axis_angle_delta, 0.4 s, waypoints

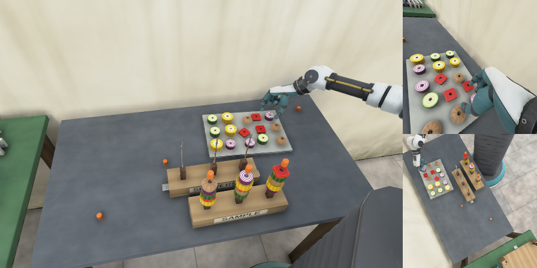R 424 -518 75, 7 39 -92, 98 -22 -2, 31, tips 15 15 124, 15 79 126, 7 44 74, -10 40 66, -21 40 60. Base. Camera 327 265 791, 29 -58 -76, -87 -48 4

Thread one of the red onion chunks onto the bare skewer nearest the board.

position: -0.2 -3.5 -1.7; rotation: -0.41 -0.04 -0.91 8.0; thumb: 0.0 0.0 0.0; index: 0.0 0.0 0.0; middle: 0.0 0.0 0.0; ring: 0.0 0.0 0.0; little: 0.0 0.0 0.0
